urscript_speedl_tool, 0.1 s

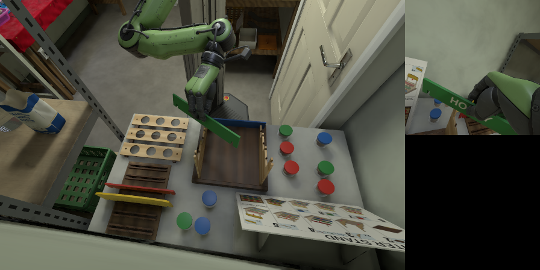R -23 459 346, -2 91 -42, -62 -34 -70, 1, tips 15 39 124, 23 55 125, 6 54 126, -10 37 59. Base. Camera 741, -5 85 52, 100 6 0

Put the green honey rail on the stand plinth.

speedl(in_tool([0.017, -0.115, 0.077, 0.31, 0.03, -0.37]), a=5)
rq_move(255)
set_thumb([0.000, 0.000, 0.000])
set_index([0.000, 0.000, 0.000])
set_middle([0.000, 0.000, 0.000])
set_ring([0.000, 0.000, 0.000])
set_base([0.000, 0.000, 0.00])
